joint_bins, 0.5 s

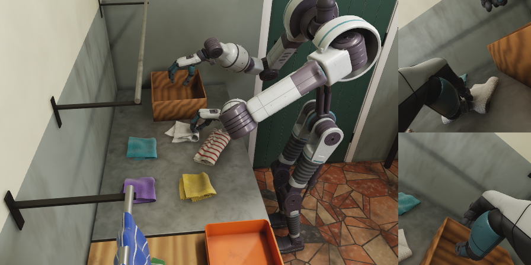R joints 14 32 -6 127 15 -71 24, 622 -283 1027, 34 0 -94, 94 0 34, 44, tips 21 26 153, 30 90 155, 6 91 154. L joints 73 16 -121 108 -13 -97 125, 555 -97 846, 56 -6 -82, -82 -7 -56, 0, tips 17 -45 153, 34 -61 155, 5 -65 155. Torso joints 566. Base. Camera 666 1351 1913, -7 -79 -60, -100 10 -1

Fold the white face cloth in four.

128 128 128 128 128 128 128 95 128 128 128 128 128 128 128 128 128 125 126 128 126 129 124 126 0 128 128 128 128 128 128 128 128 128 128 128 128 128
